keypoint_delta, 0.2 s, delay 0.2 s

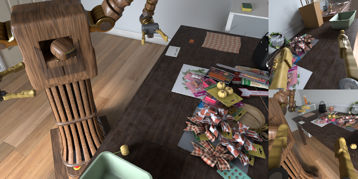R -372 466 597, 84 7 54, 47 43 -77, 100. L 94 533 990, 17 8 -98, -99 3 -17, 100. Camera 787, -1 65 76, 100 1 0

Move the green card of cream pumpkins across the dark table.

R500500500500500500500500499 L568497473521541503515555526
